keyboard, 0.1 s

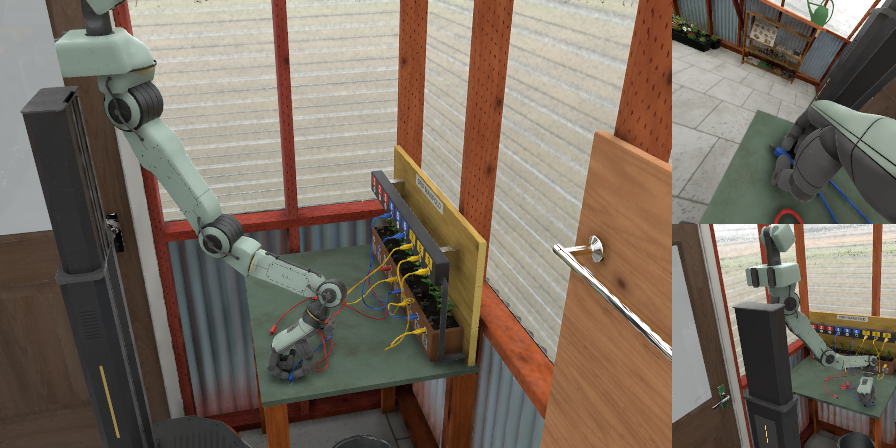R -150 1119 1296, 2 97 -24, -100 0 -5, 2, tips 22 40 129, 24 68 131, 8 53 90, -13 48 80. Base. Camera 1121, -1 45 89, 100 2 0

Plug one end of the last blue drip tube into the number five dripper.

> r1 x2 thumb 0 3 -2 index 1 -2 -2 middle 0 -1 -1
